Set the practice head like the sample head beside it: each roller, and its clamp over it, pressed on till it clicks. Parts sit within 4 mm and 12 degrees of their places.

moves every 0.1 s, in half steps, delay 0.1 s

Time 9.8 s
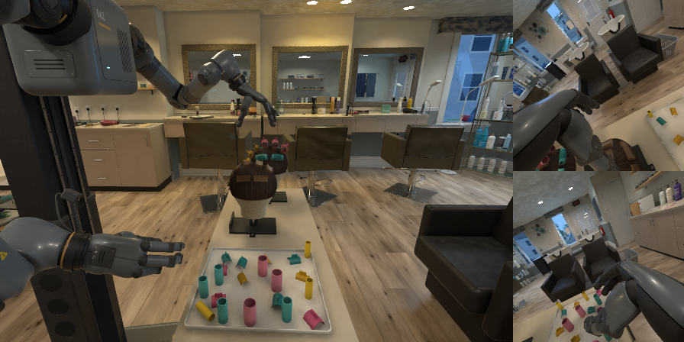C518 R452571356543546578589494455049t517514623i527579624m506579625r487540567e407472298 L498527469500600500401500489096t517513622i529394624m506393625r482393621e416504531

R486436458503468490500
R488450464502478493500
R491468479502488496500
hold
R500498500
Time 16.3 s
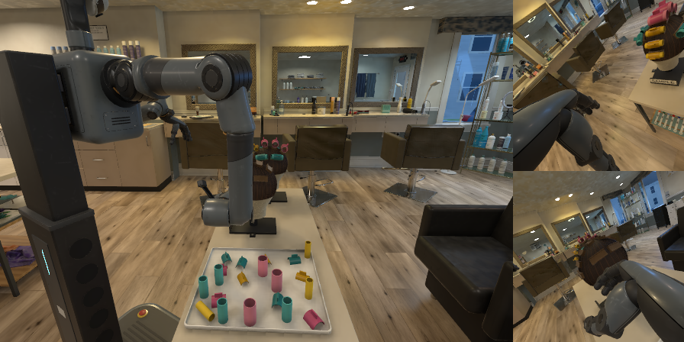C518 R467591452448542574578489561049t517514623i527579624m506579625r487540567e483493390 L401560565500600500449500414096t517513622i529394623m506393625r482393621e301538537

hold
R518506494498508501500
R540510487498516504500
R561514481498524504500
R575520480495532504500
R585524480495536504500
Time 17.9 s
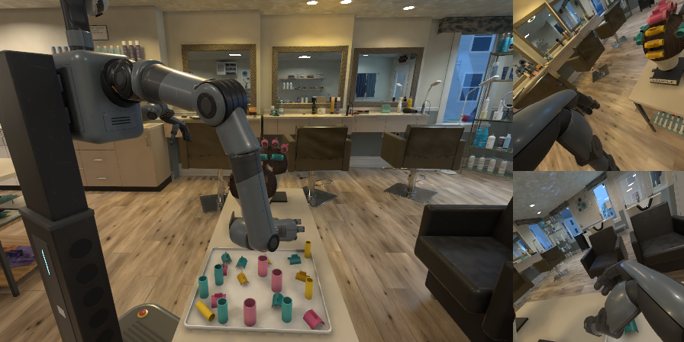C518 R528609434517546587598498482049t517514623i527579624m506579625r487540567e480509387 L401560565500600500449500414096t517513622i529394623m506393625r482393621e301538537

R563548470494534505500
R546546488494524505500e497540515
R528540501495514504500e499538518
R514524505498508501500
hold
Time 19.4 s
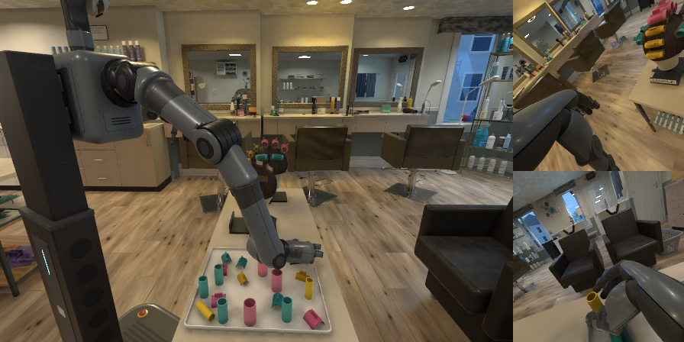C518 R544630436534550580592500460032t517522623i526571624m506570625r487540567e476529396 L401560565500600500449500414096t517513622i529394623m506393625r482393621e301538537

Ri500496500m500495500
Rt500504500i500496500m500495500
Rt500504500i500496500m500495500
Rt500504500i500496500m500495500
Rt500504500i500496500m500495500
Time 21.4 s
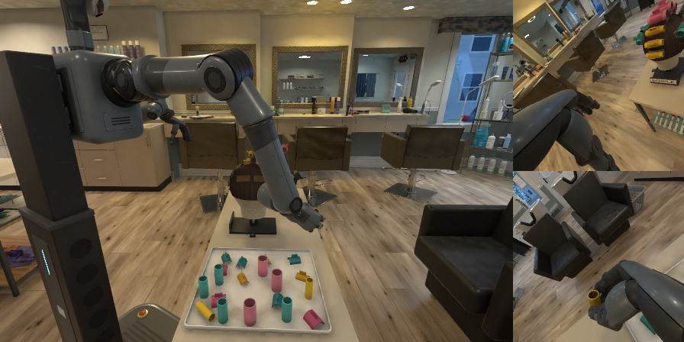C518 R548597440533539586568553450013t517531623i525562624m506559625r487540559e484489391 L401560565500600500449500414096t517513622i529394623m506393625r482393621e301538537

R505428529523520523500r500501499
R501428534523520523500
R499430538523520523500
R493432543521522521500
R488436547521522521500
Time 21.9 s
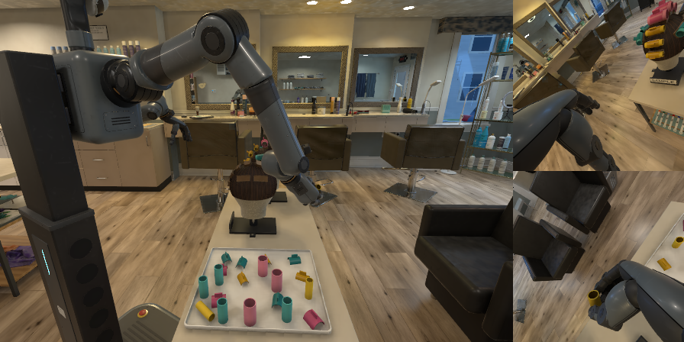C518 R549575449543528586542578454013t517531623i525562624m506559625r487542557e481467395 L401560565500600500449500414096t517513622i529394623m506393625r482393621e301538537

R483440551521520524500
R480442553519520525500
R474446555518520527500
R468450557518520527500
R462454559516518528500
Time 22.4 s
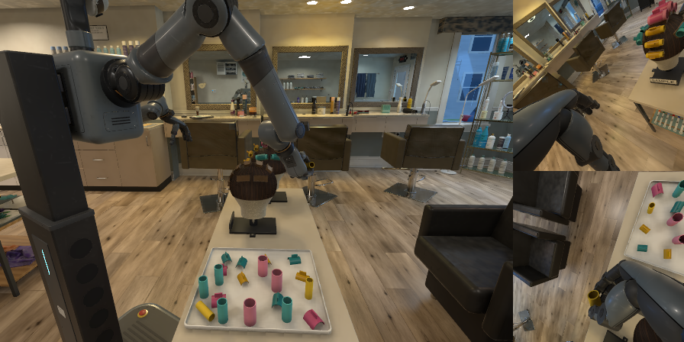C518 R543559463554524580512593464013t517531623i525562624m506559625r487542557e475456397 L401560565500600500449500414096t517513622i529394623m506393625r482393621e301538537

R457458558515516529500
R454462558515516529500
R449464559514516532500e489480506
R442466557513514533500
R438468555513512533500
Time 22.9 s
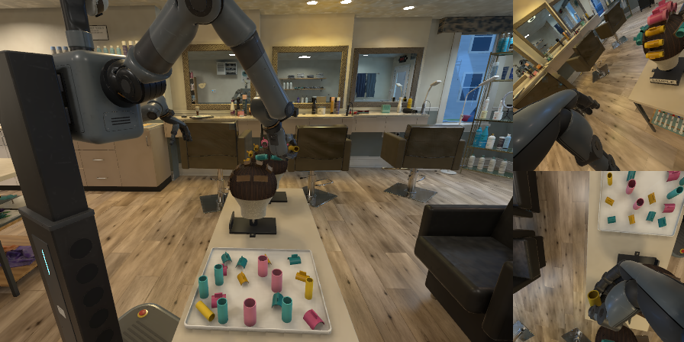C518 R531548479559531574479595477013t517531623i525562624m506559625r487542557e471450397 L401560565500600500449500414096t517513622i529394623m506393625r482393621e301538537

R436470551511512534500
R432472547508512534500
R429476542508510534500
R424480538510510536500
R421486532507510535500t503531487i499483493r500501499
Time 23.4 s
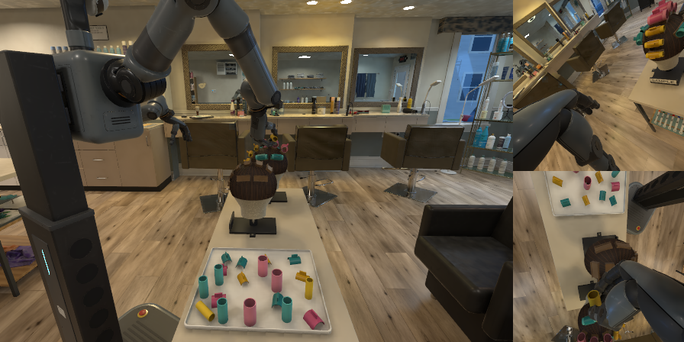C518 R511541491555544571447584490013t517531623i525562624m506559625r487542557e469448396 L401560565500600500449500414096t517513622i529394623m506393625r482393621e301538537

R421498525505510536500
R418516518504510538500
R416530509502508536500
R419546499502508536500
R424560490500510536500
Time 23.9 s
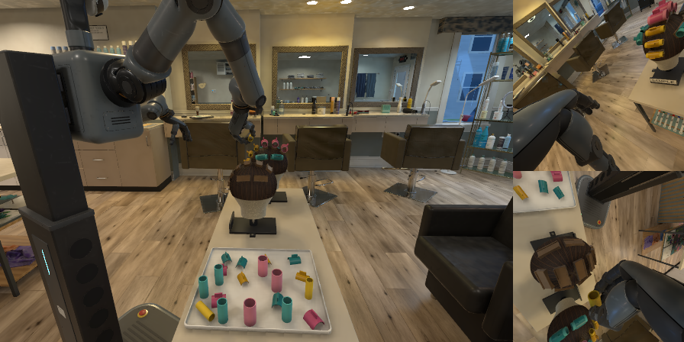C518 R488545496544559568421561499013t516531623i525561624m506559625r486543556e472452396 L401560565500600500449500414096t517513622i529394623m506393625r482393621e301538537

R437568480495510534500
R453572475495508529500
R476564478496504521500
R498550484498502511500
R504526492499502506500
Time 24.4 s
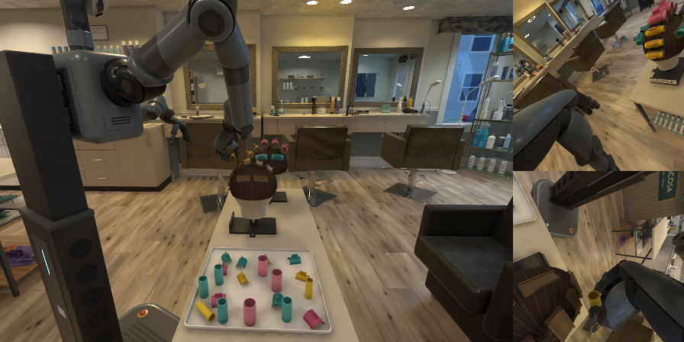C518 R475564491532571563408538504013t516531623i525561624m506559625r486543556e479463396 L401560565500600500449500414096t517513622i529394623m506393625r482393621e301538537

R500508497
hold
hold
hold
R502500499
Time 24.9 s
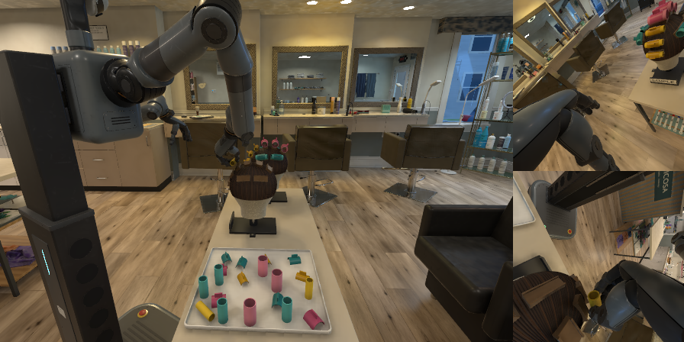C518 R475566490531572562407537504013t516531623i525561624m506559625r486543556e480464396 L400560565500600500449500414096t517513622i529394623m506393625r482393621e301538537

Rt505531487m500482490
R502498499
hold
hold
hold
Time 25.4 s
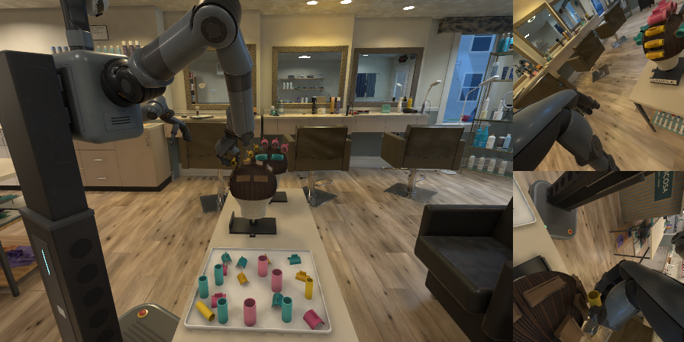C518 R476566490531572562407537504013t516531623i525561624m506559625r486543556e479464396 L400560565500600500449500414096t517513622i529394623m506393625r482393621e301538537

R503508500505492496500
R507514500510484493500
R510514500508488494500
R510512500
R512512499
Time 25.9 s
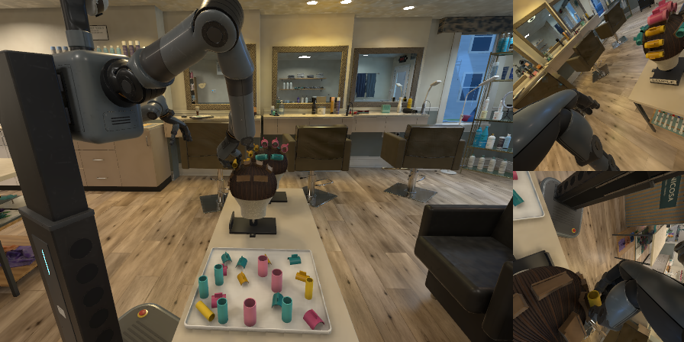C518 R477568490529568568408540499013t517531623i525561624m506559625r486543556e480466395 L401560565500600500449500414096t517513622i529394623m506393625r482393621e301538537

R515514496497502500500
R512510496
R515510496
R519514495
R524516495499504498500
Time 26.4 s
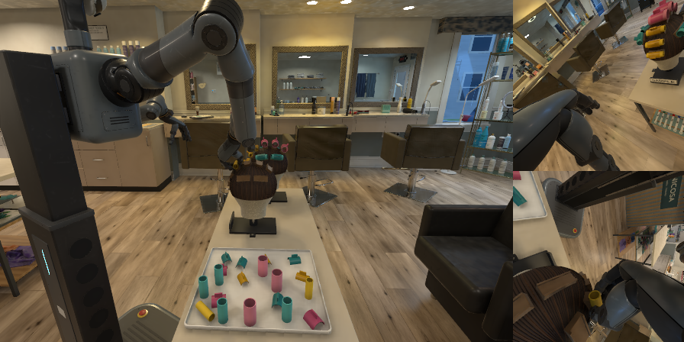C518 R478570490529568568408540498013t515531623i525561624m506560625r486543556e481468396 L400560565501600500449500414096t517513622i529394623m506393625r482393621e301538537

R524516495t506532486i499485494m500482491
hold
R515508496 L510502500
R504502499498500501500
R500498500
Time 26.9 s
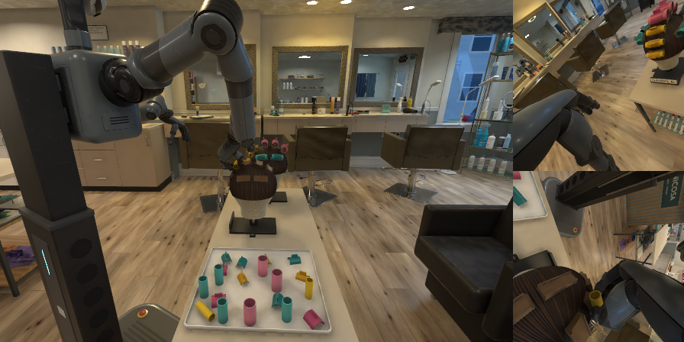C518 R478570490530568567409541499013t515532623i525561624m506561625r486543556e481467396 L400560565500600500449500414096t517513622i529394623m506393625r482393621e301538537

R496494501500500500500
R496494501
L496498501
hold
R497496500
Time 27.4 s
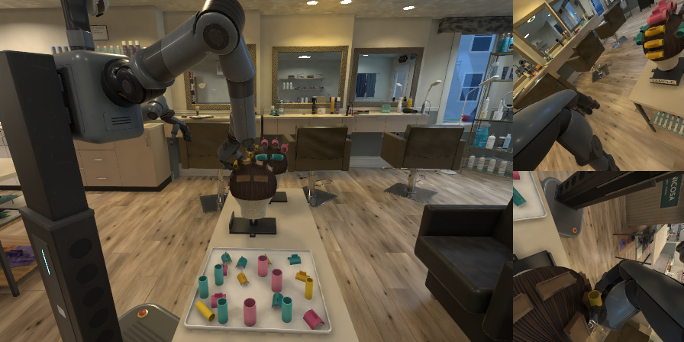C518 R478569490529568567409540499013t516532623i525562624m506560625r486543556e481467395 L401560565500600500449500414096t517513622i529394623m506393625r482393621e301538537

Rt503524491i499488496m500487494 L499500498
Rt501508498i500496499m500495499
R497498500t500499500i500501500m500501500
Rt500499500i500501500
R496496501t500499499i500502499m500502499
R486480501t500499500i500502500m500502500
R473466498498500501500t500496500i501506500m500507500r500499502
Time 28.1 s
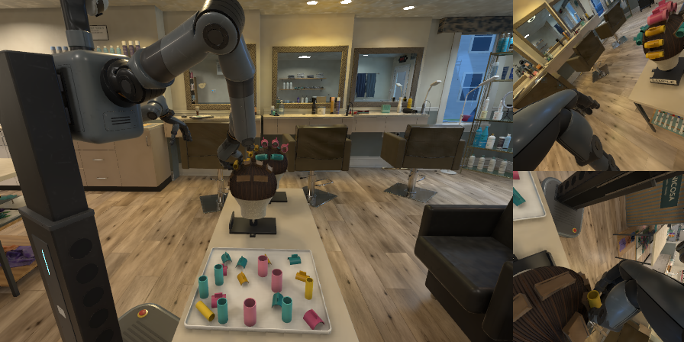C518 R478569490529568568409540499018t516528623i525564624m506562625r486543556e481467395 L401560565500600500449500414096t517513622i529394623m506393625r482393621e301538537

R469470483489498508500t500490501i501511501m500512500r500499505
R473484465479498519500t501485501i501515501m500516500r500499505
R490508447471498522500t501484500i502516500m500517500r500499505
R507526437469498521500i501510500m500511500r500499505
R515536431467500520500t500494500r500499505
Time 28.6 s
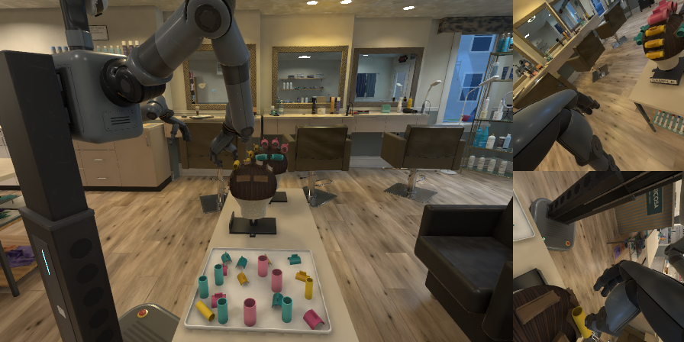C518 R471564483521579557405530493049t517515624i527580625m506580625r487542562e477459396 L400560565500600500449500414096t517513622i529394623m506393625r482393621e301538537

R517538427465502517500
R517538424464502515500
R519538423464504512500
R520538417462504509500
R520536414460504508500
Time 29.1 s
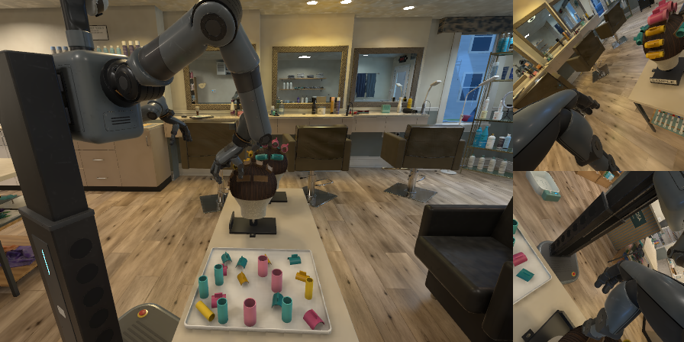C518 R476576459507597525401510488060t517509624i527585625m506585625r487541567e481465397 L400560565500600500449500414096t517513622i529394623m506393625r482393621e301538537

R519534413462504506500
R516534409462504504500
R516534409463504501500
R516534409462504499500
R517536407460502498500
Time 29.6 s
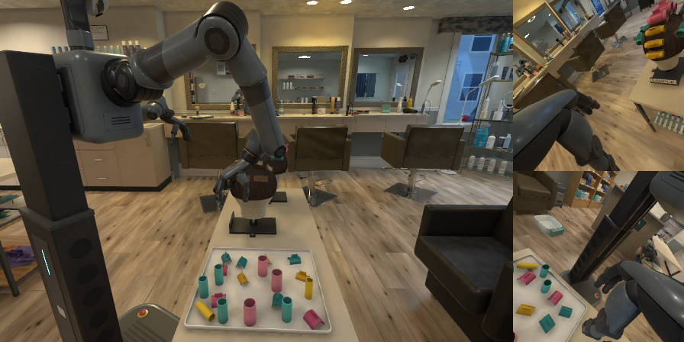C518 R481585435503600492401503490060t517509624i527585625m506585625r487541567e482471395 L401560565500600500449500414096t517513622i529394623m506393625r482393621e301538537

R517538407460502498500
R516540409460502498500
R516542412460500498500
R517546417462500496500
R519550420462498496500
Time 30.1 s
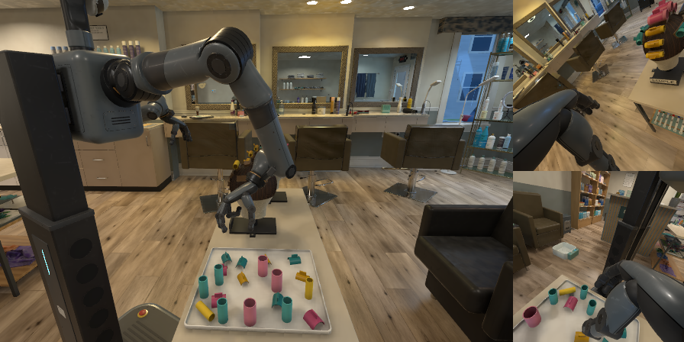C518 R486597406505588453400501491060t517509624i527585625m506585625r487541567e485487393 L401560565500600500449500414096t517513622i529394623m506393625r482393621e301538537

R520554427462498496500
R519560435462498496500
R519566445463496498500
R518568454466496498500
R515560466476496498500
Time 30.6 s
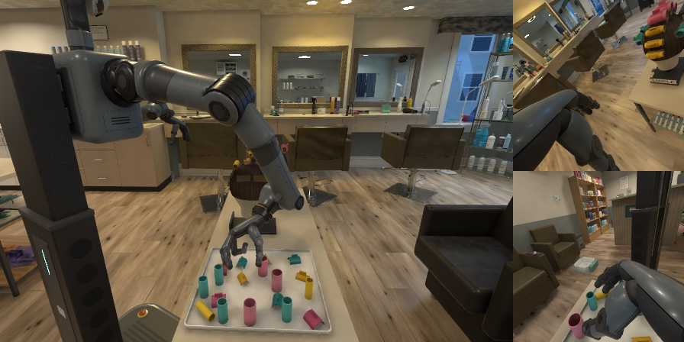C518 R492613386508566425401500490060t517509624i527585625m506585625r487541567e484513397 L401560565500600500449500414096t517513622i529394623m506393625r482393621e301538537

R509548478488496497500
R503526490
R500508497
hold
hold
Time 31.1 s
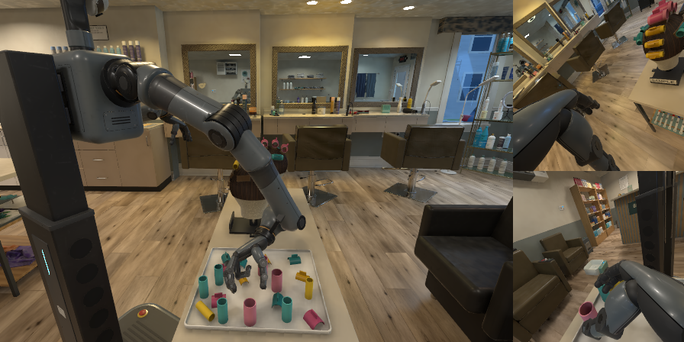C518 R494621381510559420401500488060t517509624i527585625m506585625r487541567e482521400 L400560565500600500449500414096t517513622i529394623m506393625r482393621e301538537

hold
hold
R498502501
hold
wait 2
R502518483t500506500i500496500m500495500
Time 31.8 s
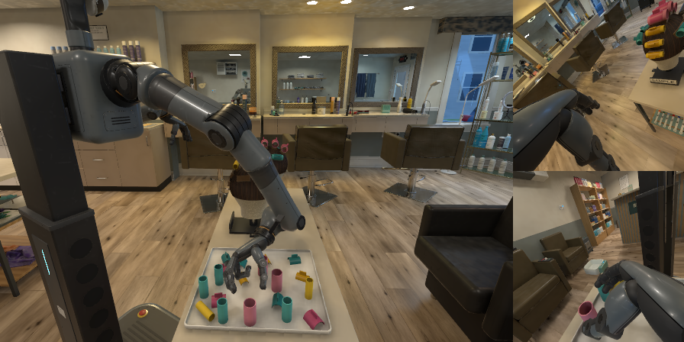C518 R494621382510559420401501488060t517509624i527585625m506585625r487541567e482521400 L400560565500600500449500414096t517513622i529394623m506393625r482393621e301538537

R504538469
R504542469i500496500m500495500
R505534476t500504500i500495500m500495500
R502522486500500500500t500504500i500495500m500495500
R499512496i500495500m500495500
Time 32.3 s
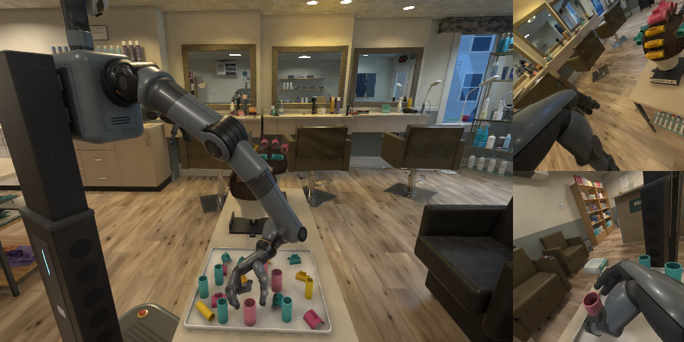C518 R495629375510559420401500488048t517514624i527580625m506579625r487541567e479528402 L401560565500600500449500414096t517513622i529394623m506393625r482393621e301538537

R499506498t500504500i499494500m500495500
Rt500504500i499494500m500495500
Rt500504500i499494500m500495500
Rt500504500i499493500m500495500
Rt500505500i499493500m500495500
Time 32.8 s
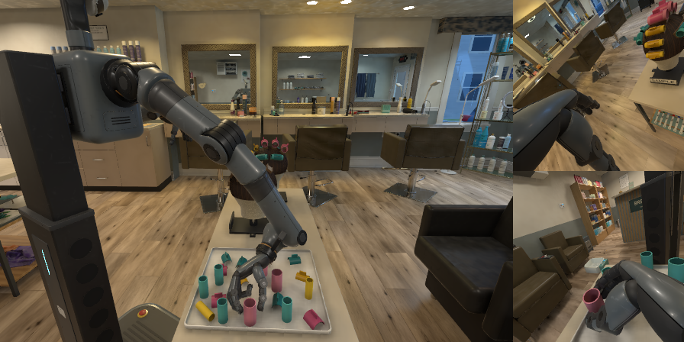C518 R495631374510559420401500488034t517520624i526571625m506571625r487541567e478530403 L401560565500600500449500414096t517513622i529394623m506393625r482393621e301538537

Rt500505500i499493500m500495500
Rt500500499i500498500m500495500
R500496500i500499499m500497500
R500478500t502519496i499488497m500493497r500500499
R500456503503500500500t504536488i498481493m500487493r500500497
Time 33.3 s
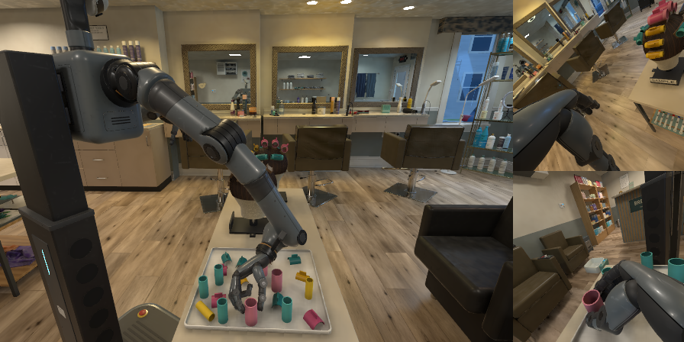C518 R495630374510559420401500488028t517521624i525566625m506565625r487541567e479530403 L400560565500600500449500414096t517513622i529394623m506393625r482393621e301538537

R499434508511502502500t506546480i498475490m500481490
R496418521522502503500r500500497
R492416539531504504500i498475490m500481491r500500497
R491418557536504505500r500500497
R492424569538504506500r500500497
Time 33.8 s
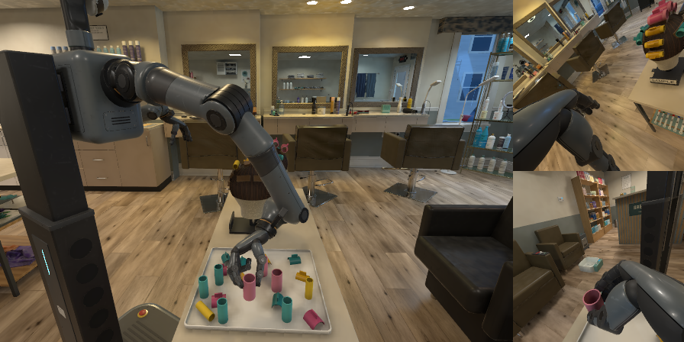C518 R494613380508571430401501489024t516524623i525565625m506564624r487541563e483507393 L401560565500600500449500414096t517513622i529394623m506393625r482393621e301538537

R495430576538506506500 L500500500
R496432581538506506500m500480490r500501497
R495434582538504506500
R496438584539504508500
R498440587539506508500r500501498
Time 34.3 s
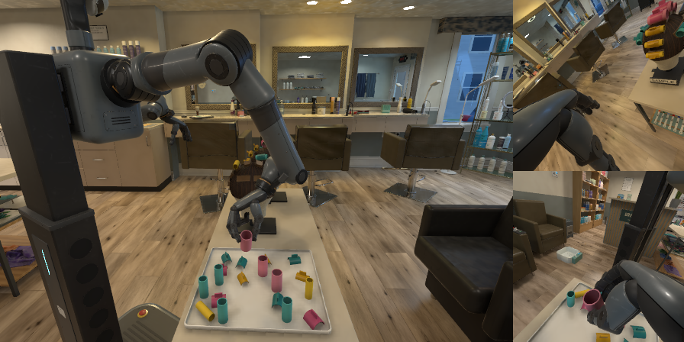C518 R491592404501592462400498492023t516524623i525565625m506564624r487542558e483477393 L401560565500600500449500414096t517513622i529394623m506393625r482393621e301538537

R498442587538506506500
R500442588538506506500
R501444590538504506500
R501448590539504505500
R500450588539506505500
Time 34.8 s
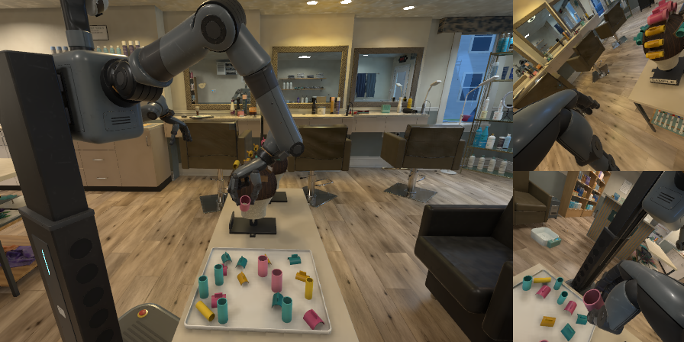C518 R490576430494600496400494495023t516524623i525565625m506564624r486542556e480463398 L401560565500600500449500414096t517513622i529394623m506393625r482393621e301538537

R500450588539506505500
R499452591540504502500e491488494
R499456591538504501500
R498458592538506501500
R498460590539506498500
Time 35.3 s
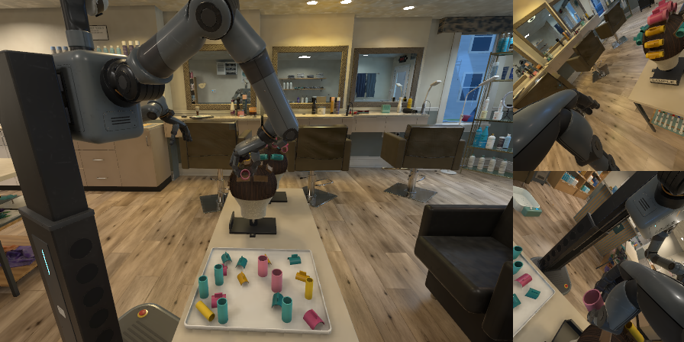C518 R489564453491595528400492496023t516524623i525565625m506564624r486542556e478459397 L401560565500600500449500414096t517513622i529394623m506393625r482393621e301538537

R496464591538508496500
R496470594536508495500
R496484594537508492500
R497496585531510491500t508544480
R501516560521508494500
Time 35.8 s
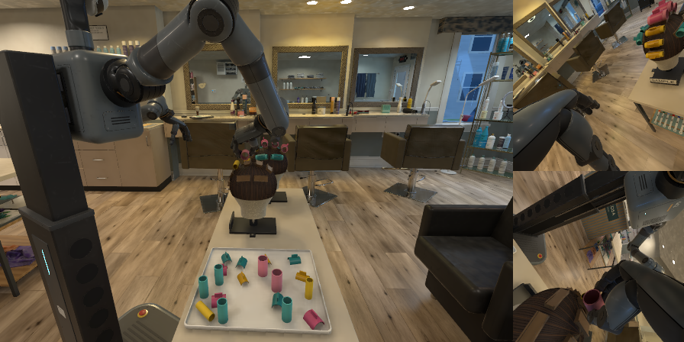C518 R488555480498580560400496501023t516524623i525565625m506564624r486542556e479462396 L400560565500600500449500414096t517513622i529394623m506393625r482393621e301538537

R502530536510504497500
R504524515
R502508503502500499500
R500500500
hold
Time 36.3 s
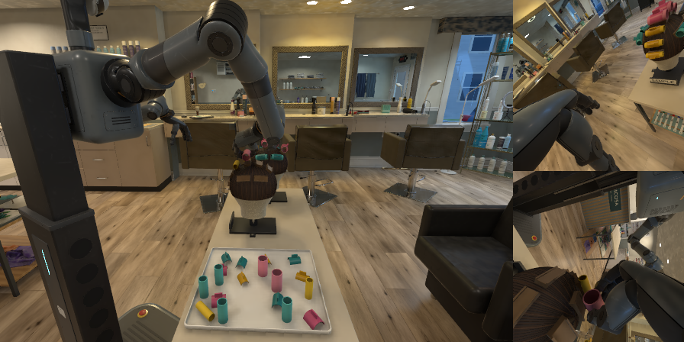C518 R489559489502574568400499504024t516524623i525565625m506564624r486542556e482469396 L401560565500600500449500414096t517513622i529394623m506393625r482393621e301538537

R498502501
R498506501493500500500
R498512501484502499500
R500514500487502500500
R502514499496500501500
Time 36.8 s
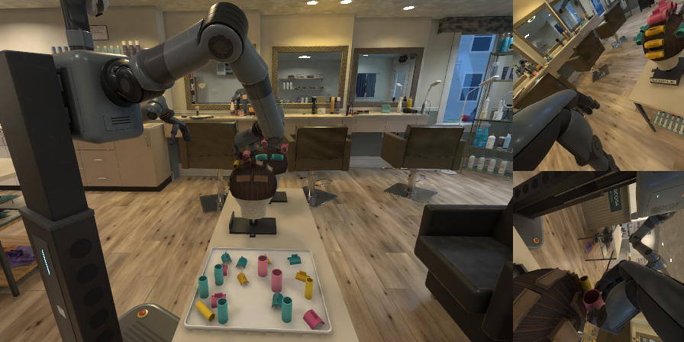C518 R488561489503578562400500505024t516524623i525565625m506564624r486542556e483472396 L401560565500600500449500414096t517513622i529394623m506393625r482393621e301538537

R503514498498500501500
R505518496
R506516495
R506518495
R508522494496502501500
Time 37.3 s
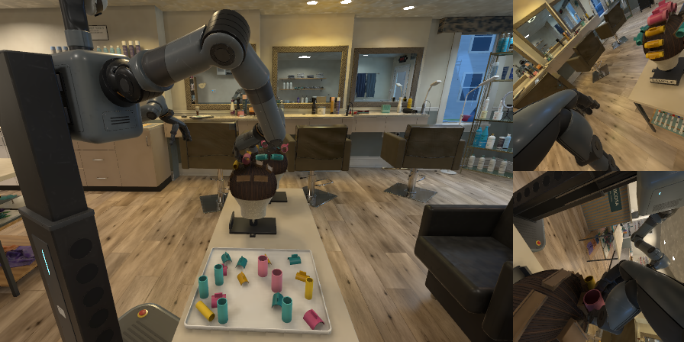C518 R489563489502578562400499505024t515524623i525565625m506564624r486542556e484474397 L400560565500600500449500414096t517513622i529394623m506393625r482393621e301537537

R510526493t507544480
R510528493
R510524493
R504512499497500500500
R500502503499498498500
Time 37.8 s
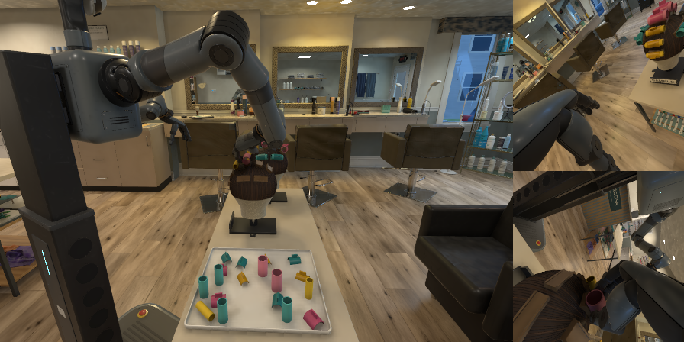C518 R489564489502579562400499506023t511526623i525564625m506566624r486542556e484475397 L400560565500600500449500414096t517513622i529394623m506393625r482393621e301538537

R498496504500498500500
R495492504
R495492504
hold
hold
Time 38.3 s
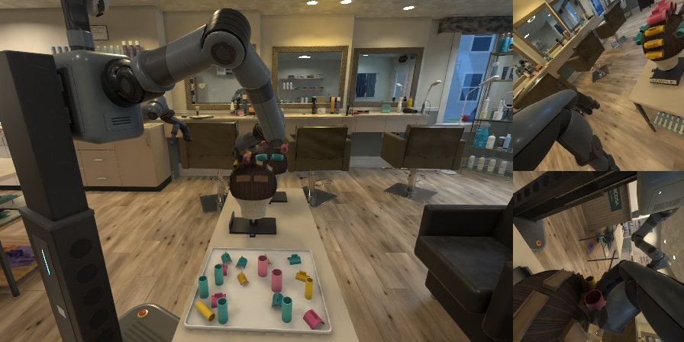C518 R489563489503579562400499505024t513525623i525565625m506565624r486542556e484473396 L401560565500600500449500414096t517513622i529394623m506393625r482393621e301538537

R497496502t503523493i499487496m500489496
R497498502t499500500i500499500m500499500
Rt500499500i500501500m500501500
R497494502t500499500i500502500m500502500
R495476504t500500499i500502500m500502500
R493456500t500499500i500503500m500503500
R500446493494508509500t501495500i501509499m500508500r500499504
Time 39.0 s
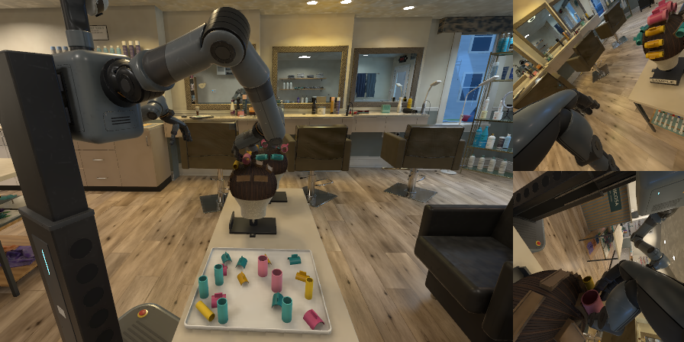C518 R488561490502579562400499505029t513522623i525567626m506567624r486542556e483472396 L401560565500600500449500414096t517513622i529394623m506393625r482393621e301538537

R512450489487516520500t502490500i501513499m500513500r500498506
R522468483485520524500t503490500i501512499m500513500r500498508
R531490479485522527500t502494500m500507500
R532504476485522527500r500500504
R525510473485522527500
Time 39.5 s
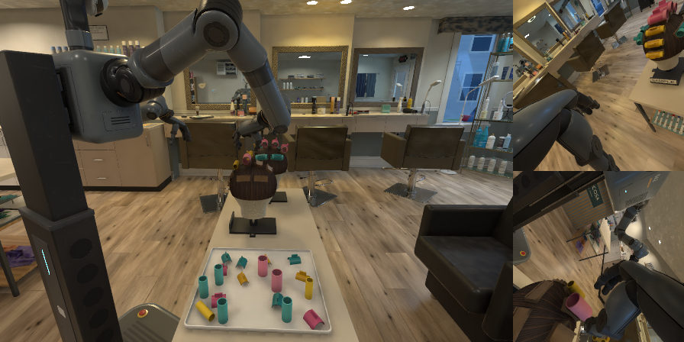C518 R493551485495585552404481523054t516512623i527582625m506582625r487540565e481466396 L400560565500600500449500414096t517513622i529394623m506393625r482393621e301538537

R521514471484522525500
R518518471484520525500r500500501
R517522469484522525500t501500500
R515526466484522525500
R512528463484522525500
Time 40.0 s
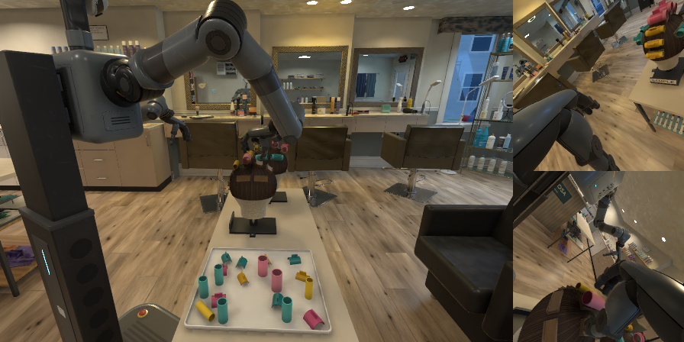C518 R498556476483590540419464546054t516511623i527582624m506582625r487540567e482470396 L400560565500600500449500414096t517513622i529394623m506393625r482393621e301538537

R509530463483522523500
R505534461483522523500
R503538458484522525500
R499542453484522525500
R498544451483522523500
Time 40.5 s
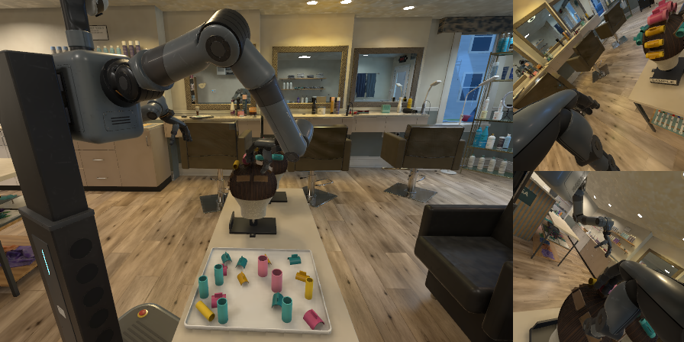C518 R499564466470590532438457565054t517511623i527582624m506582625r487540567e483474395 L400560565500600500449500414096t517513622i529394623m506393625r482393621e301538537

R494548449483522523500
R493550448483522523500
R487550447483522523500
R486550443483522523500
R484552439484522525500
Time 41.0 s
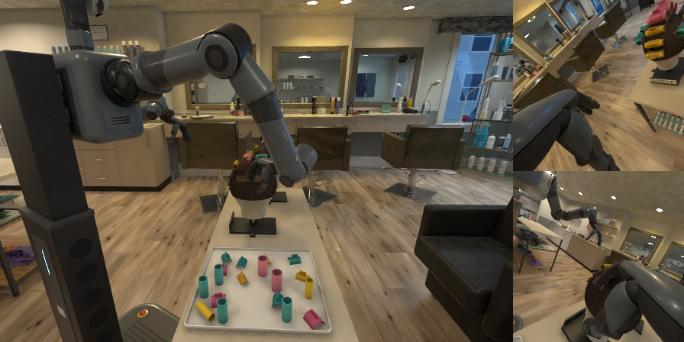C518 R497577452456586525464458583054t517511623i527582624m506582625r487540567e484480393 L401560565500600500449500414096t517513622i529394623m506393625r482393621e301538537

R481554439483522523500
R479556436481522525500
R477554434483522523500
R476552433484524522500
R476552433484524522500
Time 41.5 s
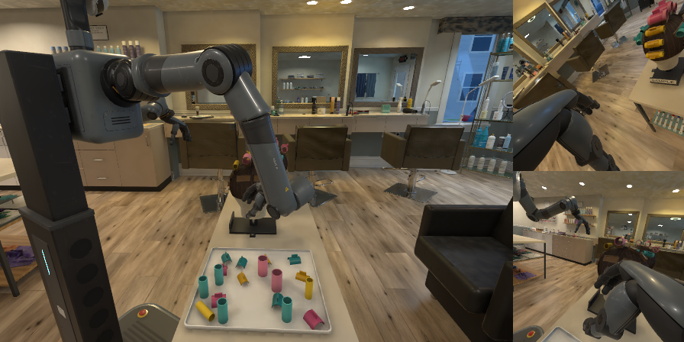C518 R492592434441578522493468594054t517511623i527582624m506582625r487540567e483490390 L401560565500600500449500414096t517513622i529394623m506393625r482393621e301538537

R473552432483524523500
R473552432483524523500
R475554431484524522500
R477554434484524522500
R474556437484524522500
